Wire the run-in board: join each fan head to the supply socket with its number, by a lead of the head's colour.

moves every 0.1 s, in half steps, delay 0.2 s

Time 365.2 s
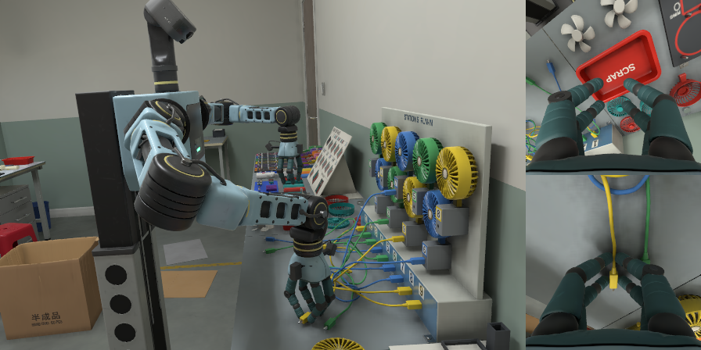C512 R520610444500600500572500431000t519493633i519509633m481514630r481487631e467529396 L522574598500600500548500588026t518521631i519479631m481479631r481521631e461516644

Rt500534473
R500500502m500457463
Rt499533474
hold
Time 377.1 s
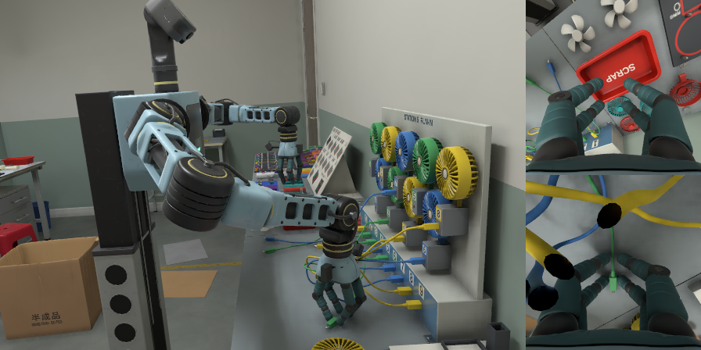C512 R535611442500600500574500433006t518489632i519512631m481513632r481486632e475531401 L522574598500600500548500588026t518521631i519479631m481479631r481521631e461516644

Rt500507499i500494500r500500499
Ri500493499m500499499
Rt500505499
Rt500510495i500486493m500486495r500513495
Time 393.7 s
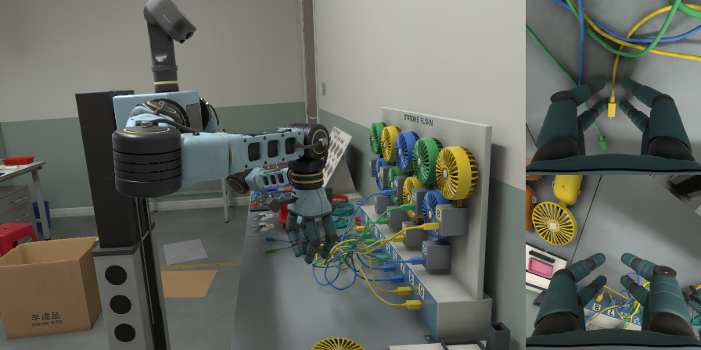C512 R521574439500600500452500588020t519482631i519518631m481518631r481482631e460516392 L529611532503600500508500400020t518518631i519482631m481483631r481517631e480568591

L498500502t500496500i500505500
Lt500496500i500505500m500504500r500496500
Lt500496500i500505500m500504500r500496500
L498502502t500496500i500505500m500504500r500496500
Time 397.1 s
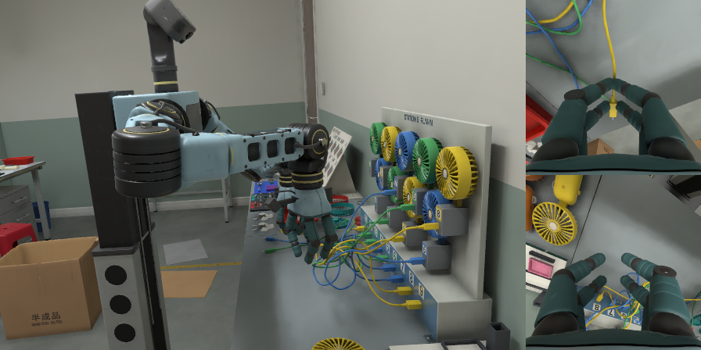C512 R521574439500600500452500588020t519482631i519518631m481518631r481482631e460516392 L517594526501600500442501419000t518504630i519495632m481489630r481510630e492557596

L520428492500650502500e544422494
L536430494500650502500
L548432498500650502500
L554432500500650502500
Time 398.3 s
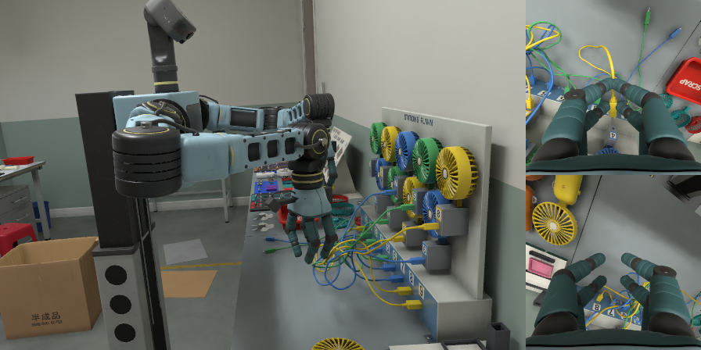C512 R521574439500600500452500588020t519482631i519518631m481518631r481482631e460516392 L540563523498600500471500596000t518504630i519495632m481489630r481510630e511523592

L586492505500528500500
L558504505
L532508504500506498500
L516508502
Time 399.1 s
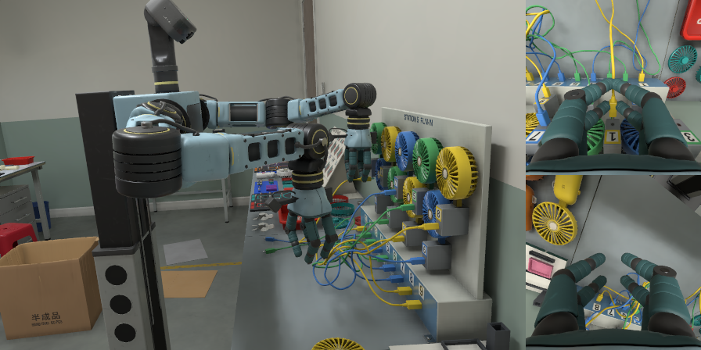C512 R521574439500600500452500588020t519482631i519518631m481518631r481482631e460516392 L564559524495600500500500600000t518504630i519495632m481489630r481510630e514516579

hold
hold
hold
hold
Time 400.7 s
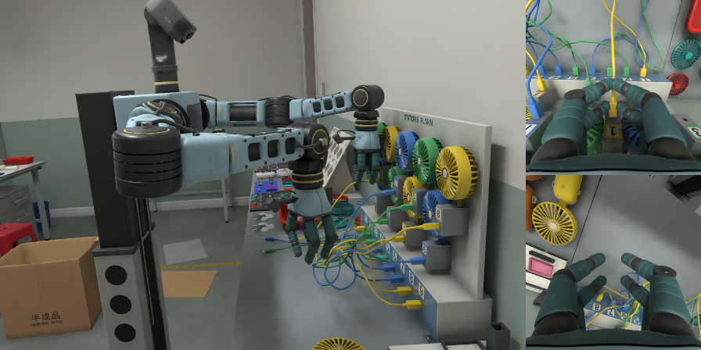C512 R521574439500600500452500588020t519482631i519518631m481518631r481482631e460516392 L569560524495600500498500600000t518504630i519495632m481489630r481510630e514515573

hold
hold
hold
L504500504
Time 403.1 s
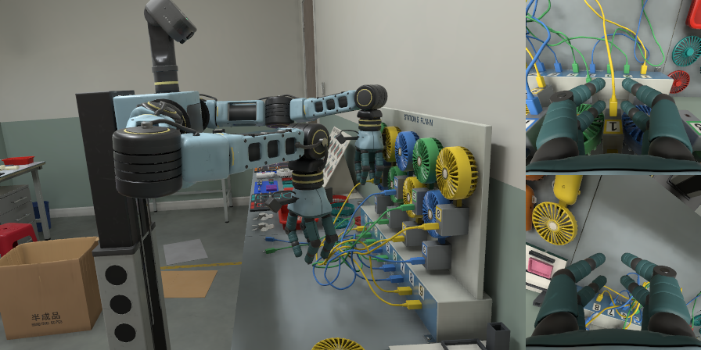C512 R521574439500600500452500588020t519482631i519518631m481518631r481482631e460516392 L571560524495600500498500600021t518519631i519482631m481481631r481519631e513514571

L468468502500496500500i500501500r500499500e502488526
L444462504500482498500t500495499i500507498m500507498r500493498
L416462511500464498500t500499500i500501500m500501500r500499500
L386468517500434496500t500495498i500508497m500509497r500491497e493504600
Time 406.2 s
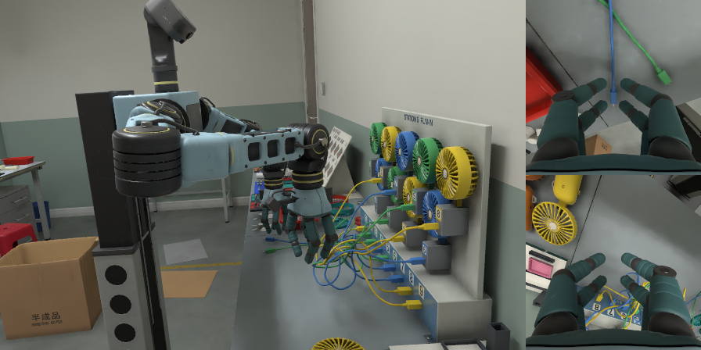C512 R521574439500600500452500588020t519482631i519518631m481518631r481482631e460516392 L506604555500600500455500411017t518517631i519483631m481484631r481516631e485536627

L498544500t500495500i500505500m500505500r500495500
L498534500500498498500
L498522502t500495500i500505500m500505500r500495500
L498512502t500495500i500505500m500505500r500495500
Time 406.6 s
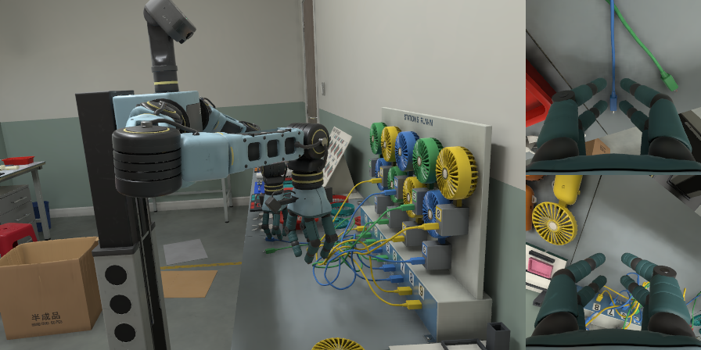C512 R521574439500600500452500588020t519482631i519518631m481518631r481482631e460516392 L506609555500600500457500410016t518516631i519484631m481484631r481516631e484538627

Lt500495500i500505500m500501500r500499500
Lt500495500i500505500m500500499
Lt500495500i500505500m500500499r500500499
Lt500497499i500505498m500507498r500493498
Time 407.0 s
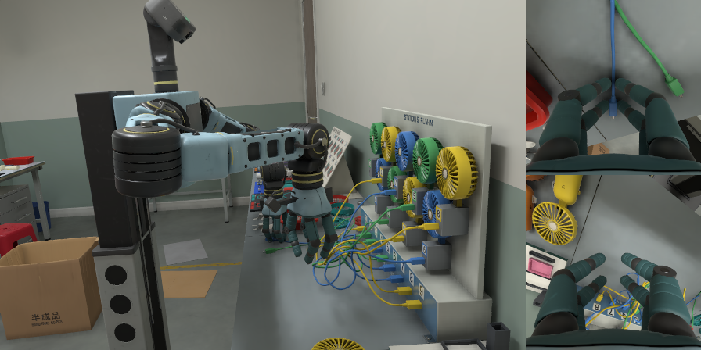C512 R521574439500600500452500588020t519482631i519518631m481518631r481482631e460516392 L506611555501600500457500410003t518509631i519490631m481487632r481513632e484539626

Lt500485491i500524486m500527487r500474487
Lt500473481i500539469m500542470r500459470
Lt500468475i500544458m500546459r500454459
Lt500471478i500542460m500545460
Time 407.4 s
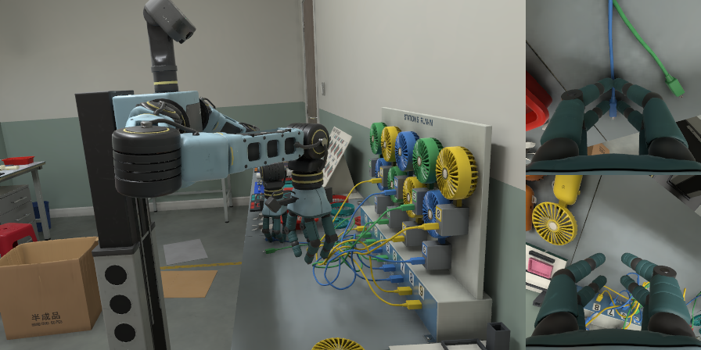C512 R521574439500600500452500588020t519482631i519518631m481518631r481482631e460516392 L506612555501600500457500410000t518506630i519493631m481489631r481511631e484539626

Lr500454460
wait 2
L500496502
L500488502
L506468500500504500500
L512448496500512500500
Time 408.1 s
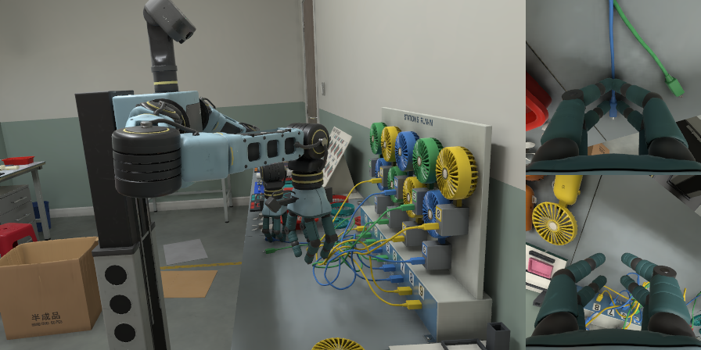C512 R521574439500600500452500588020t519482631i519518631m481518631r481482631e460516392 L506612555501600500457500410000t518503628i519494630m481490631r481511631e484539626

L520434494500536500500
L528428496500562500500
L532428498500594500500
L532434502502618500500
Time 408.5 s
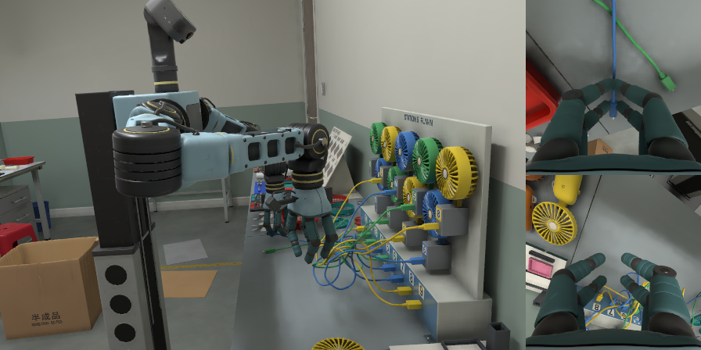C512 R521574439500600500452500588020t519482631i519518631m481518631r481482631e460516392 L508605554501600500452500412000t518503628i519494630m481490631r481511631e485537626

L532438502502634500500e526454496
L534442502502642502500
L542450496502644502500
L552458490502646500500
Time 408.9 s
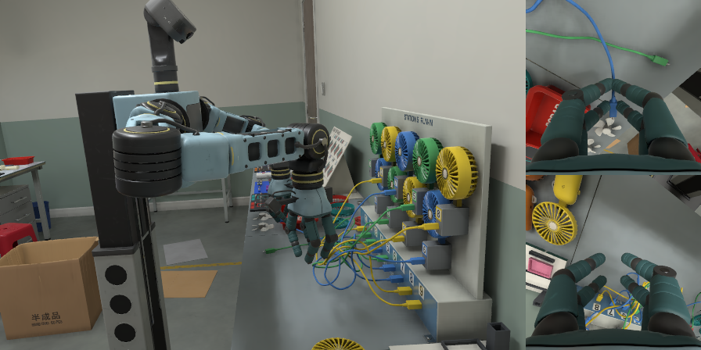C512 R521574439500600500452500588020t519482631i519518631m481518631r481482631e460516392 L513595554501600500413501451000t518503628i519494630m481490631r481511631e488532626

L564466481500646500500
L572472475500646500500
L578476471500646500500e546480452
L584480467500642500500e546478450
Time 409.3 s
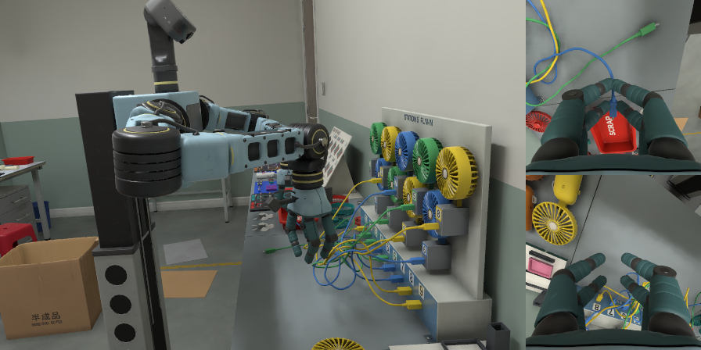C512 R521574439500600500452500588020t519482631i519518631m481518631r481482631e460516392 L520588553500600500403500526000t518503628i519494630m481490631r481511631e493526624

L592480465500632500500i500542460m500545460
L600478463500616500500
L614478459500594498500
L622478459498572498500
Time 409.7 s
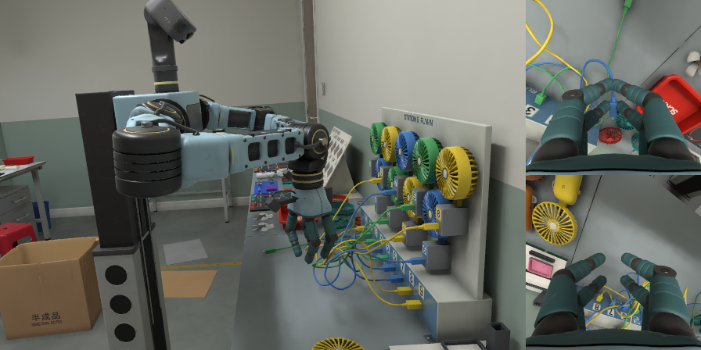C512 R521574439500600500452500588020t519482631i519518631m481518631r481482631e460516392 L533585548499600500447499585000t518503628i519494630m481490631r481511631e500523616

L620486463498550498500
L606496471500534498500
L580506481500520498500
L554512492
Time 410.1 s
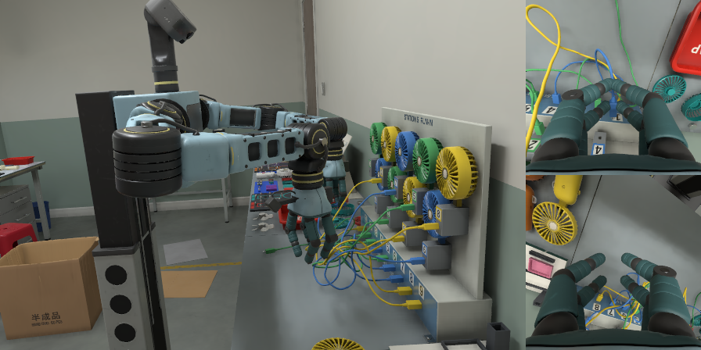C512 R521574439500600500452500588020t519482631i519518631m481518631r481482631e460516392 L552582542499600500489500599000t518503628i519494630m481490631r481511631e508522604

L530512498
L514508502
hold
hold
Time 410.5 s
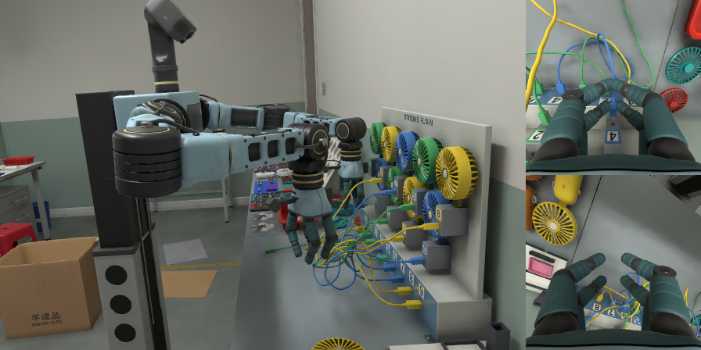C512 R521574439500600500452500588020t519482631i519518631m481518631r481482631e460516392 L563583539499600500498500600000t518503628i519494630m481490631r481511631e511522595

hold
hold
L506500502500502502500
L514502504500502504500
L520504504
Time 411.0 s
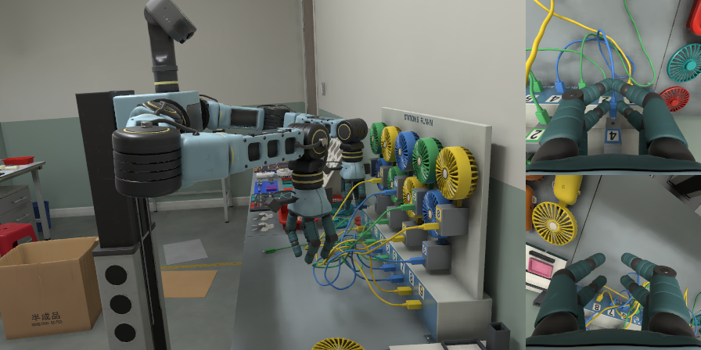C512 R521574439500600500452500588020t519482631i519518631m481518631r481482631e460516392 L564583539499600500498500600000t518503628i519494630m481490631r481511631e511522594

L522506502
L520506502
L518506502
L516504502
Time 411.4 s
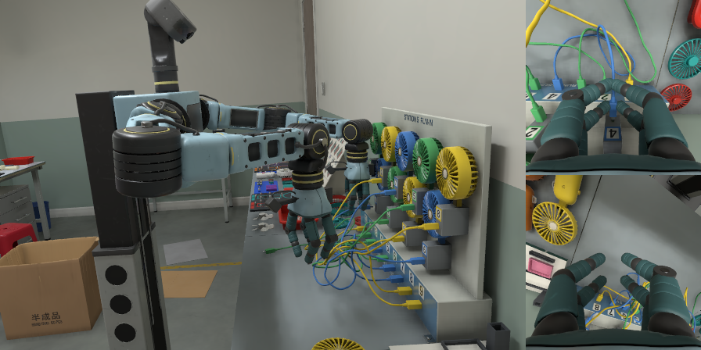C512 R521574439500600500452500588020t519482631i519518631m481518631r481482631e460516392 L567584540497600500499500600000t518503628i519494630m481490631r481511631e511522591

L516502502
L518502502
L518502502
L516502502
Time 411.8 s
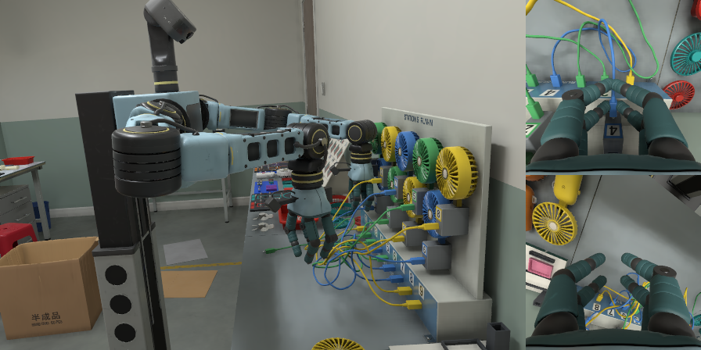C512 R521574439500600500452500588020t519482631i519518631m481518631r481482631e460516392 L569585540497600500499500600000t518503628i519494630m481490631r481511631e512523588

hold
hold
hold
hold
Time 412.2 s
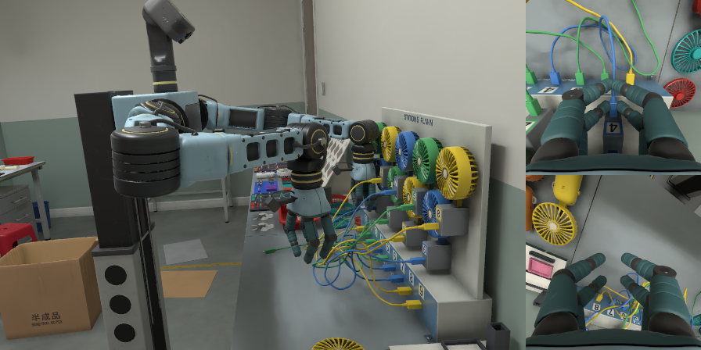C512 R521574439500600500452500588020t519482631i519518631m481518631r481482631e460516392 L571585540497600500499500600000t518503628i519494630m481490631r481511631e512523586

L500500502
L494500502
L492500502
hold
hold
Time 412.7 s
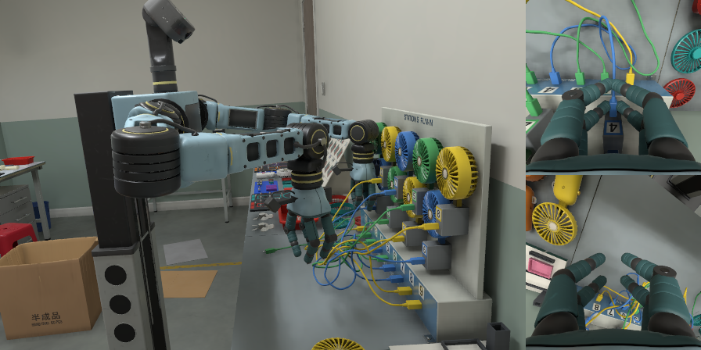C512 R521574439500600500452500588020t519482631i519518631m481518631r481482631e460516392 L571585540497600501499499600000t518503628i519494630m481490631r481511631e512523586

hold
hold
L498498502t500473480i500541461m500545461r500455461
L500498502t500481488i500533474m500536474r500463474
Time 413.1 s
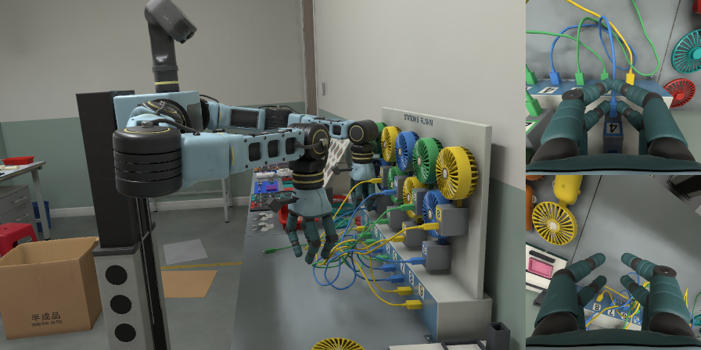C512 R521574439500600500452500588020t519482631i519518631m481518631r481482631e460516392 L570585540498600500499500600000t518503628i519494630m481490631r481511631e512523588

Lt500499498i500510493m500514492r500486492
Lt500513502i500490500m500495500r500505500
L500500502t500514502i500488501m500492500r500508500
Li500488502m500492501r500508501
hold
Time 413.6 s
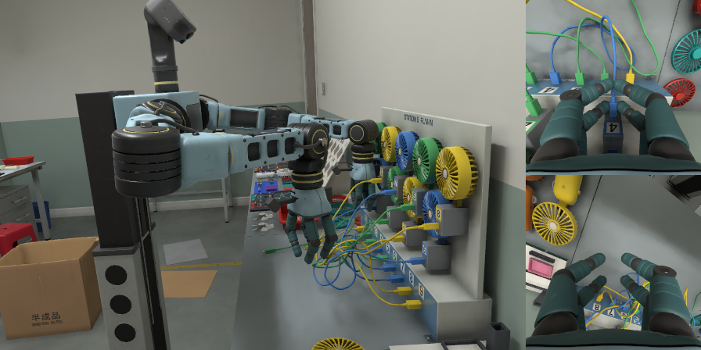C512 R521574439500600500452500588020t519482631i519518631m481518631r481482631e460516392 L571585540498600500499500600002t518510629i519492629m481487631r481513631e512523587

L498498502m500498500r500502500
L496494502
L492486502m500501500r500499500
L480476502e500486516
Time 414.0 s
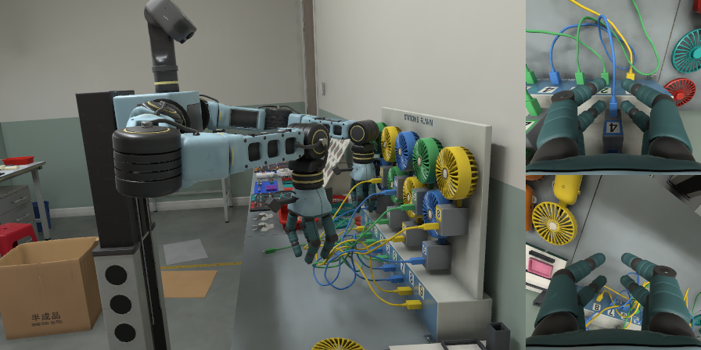C512 R521574439500600500452500588020t519482631i519518631m481518631r481482631e460516392 L571585540497600500499500600019t518518631i519482631m481481631r481519631e512523587

L464466502500496500500i500501500m500501500r500499500e494482536
L436462503500478500500t500497499i500507498m500506498r500494498e489482558
L408462503500456498500t500501501i500501500m500501500r500499500e485490570
L380468503500422498500t500497499i500507498m500507498r500493498e477494582
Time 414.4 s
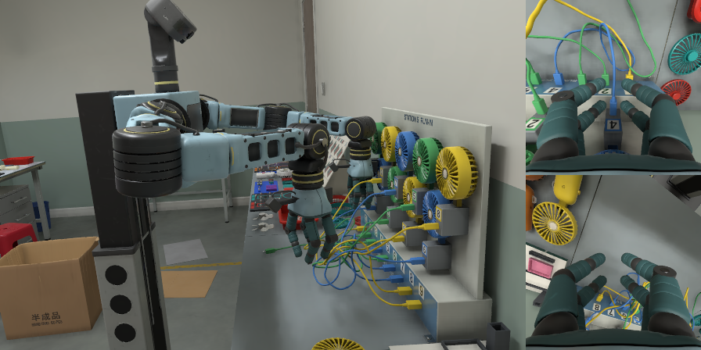C512 R521574439500600500452500588020t519482631i519518631m481518631r481482631e460516392 L568581540498600500498499600019t518518631i519482631m481482631r481518631e512521590

L362478503500392498500t500500501i500497501m500498501r500501501e471502582
L364492501500370498500e473508568
L376506501500358500500i500496501r500503501e474512554
L400518499500352500500
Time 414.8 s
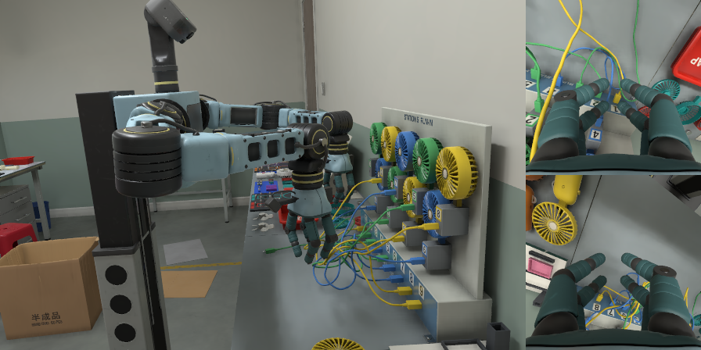C512 R521574439500600500452500588020t519482631i519518631m481518631r481482631e460516392 L551577539500600500458500591014t518516631i519486630m481486630r481514630e509520602

L420528497500350502500
L432532497498348502500
L438536497498350502500
L442536497498350500500
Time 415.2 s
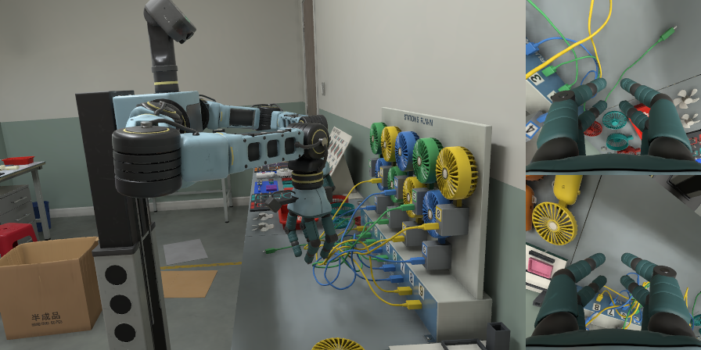C512 R521574439500600500452500588020t519482631i519518631m481518631r481482631e460516392 L535580539501600501406500535018t518517631i519483631m481483631r481517631e505522609

L442536497500350500500e488532506
L444536496500350500500e488532504
L442536497500350500500e486534504
L442538497498350500500e482540506
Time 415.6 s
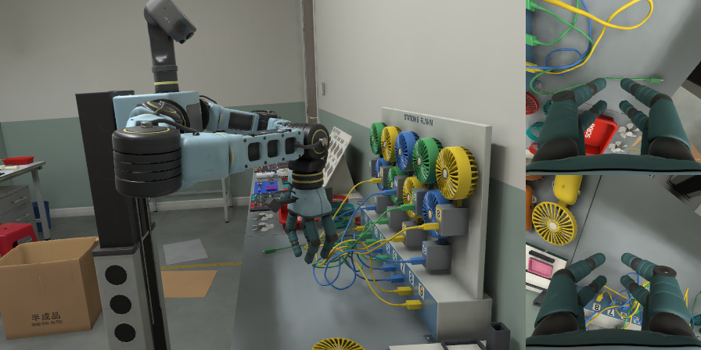C512 R521574439500600500452500588020t519482631i519518631m481518631r481482631e460516392 L526585538500600500410500457018t518517631i519483631m481483631r481517631e503528610

L444536496498354500500e480544504
L452534496498376500500e482540502
L458530494500404500500e472564494
L466526492500426500500e438624479
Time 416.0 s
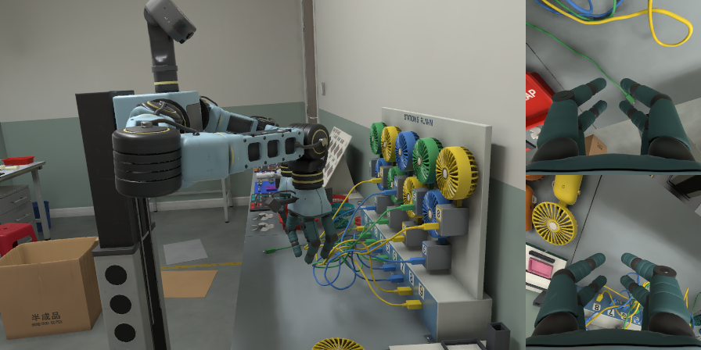C512 R521574439500600500452500588020t519482631i519518631m481518631r481482631e460516392 L518591537500600500467500406018t518517631i519483631m481483631r481517631e500533611

L466530496500440500500e402664461
L462540500500452500500e386660457
L458548504502464500500e396620465
L462546502e426574477
